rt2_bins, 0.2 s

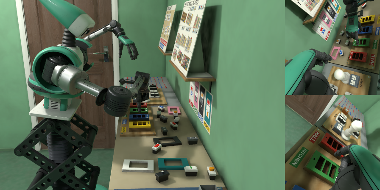R 396 87 72, 1 5 -100, 0 100 5, 72, tips 15 -12 123, 15 106 124, 7 43 74, -10 40 66, -21 39 60. L 320 369 302, 2 0 -100, -71 70 -1, 96, tips 15 12 123, 21 -106 124, 4 -106 125, -13 -107 122, -28 -104 102. Base. Camera 369 -1270 546, 3 96 -29, 100 -3 0

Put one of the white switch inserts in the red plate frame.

0 134 129 130 128 128 128 102 128 137 129 128 118 130 128 128 128 128 128 128 128 128 128 128 128 128 128 128 128 0 128 128 128 128 128 128 128 128 128 128 128 128 128 128 128 128 128 128
